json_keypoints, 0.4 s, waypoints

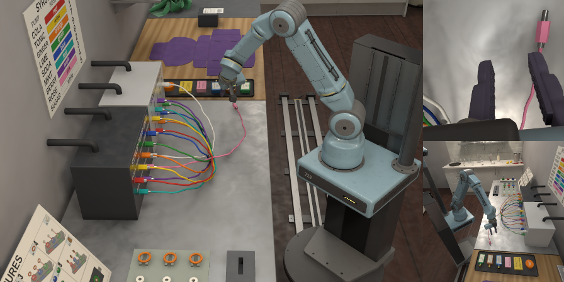R 166 -517 102, -10 -41 -91, -97 25 0, 30. Base. Camera 1356 788 1128, -53 -62 -58, -74 67 -3
{"arm": {"points": [178.6, -467.9, 210.6, 190.5, -523.8, 102.1, 141.7, -511.0, 101.9]}, "base": [0.0, 0.0, 0.000]}

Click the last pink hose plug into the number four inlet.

{"arm": {"points": [157.5, -445.2, 163.6, 156.7, -501.5, 54.7, 111.8, -478.6, 54.8]}, "base": [-0.1, -0.1, 0.000]}
